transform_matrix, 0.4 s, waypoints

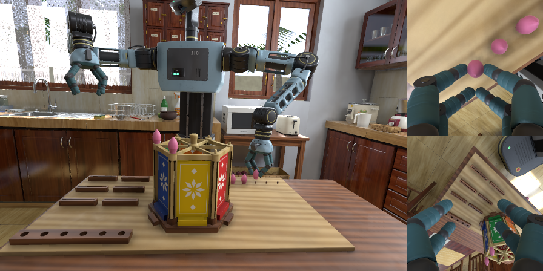R 445 -256 343, 9 13 -99, -82 57 0, 60, tips 19 -38 131, 19 38 131, -19 38 131, -19 -38 131. L 284 346 55, 6 -3 -100, -42 -91 0, 18, tips 19 17 130, 19 -17 130, -19 -8 127, -19 8 128. Base. Camera 1070 273 347, -96 -18 -20, -20 98 4
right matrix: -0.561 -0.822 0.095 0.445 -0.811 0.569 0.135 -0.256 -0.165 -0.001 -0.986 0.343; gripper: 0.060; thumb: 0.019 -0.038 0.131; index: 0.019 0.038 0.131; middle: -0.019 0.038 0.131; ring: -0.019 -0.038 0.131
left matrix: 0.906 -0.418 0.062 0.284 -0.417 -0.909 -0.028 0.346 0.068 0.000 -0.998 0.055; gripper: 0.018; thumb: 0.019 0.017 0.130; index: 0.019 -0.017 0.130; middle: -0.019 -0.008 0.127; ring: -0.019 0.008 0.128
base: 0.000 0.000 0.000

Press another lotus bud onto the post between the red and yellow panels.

right matrix: -0.561 -0.822 0.096 0.444 -0.811 0.569 0.135 -0.256 -0.166 -0.002 -0.986 0.343; gripper: 0.061; thumb: 0.019 -0.039 0.131; index: 0.019 0.039 0.131; middle: -0.019 0.039 0.130; ring: -0.019 -0.039 0.131
left matrix: 0.906 -0.419 0.061 0.316 -0.418 -0.908 -0.029 0.323 0.068 0.001 -0.998 0.156; gripper: 0.003; thumb: 0.019 0.008 0.127; index: 0.019 0.000 0.124; middle: -0.019 -0.001 0.125; ring: -0.019 0.002 0.125
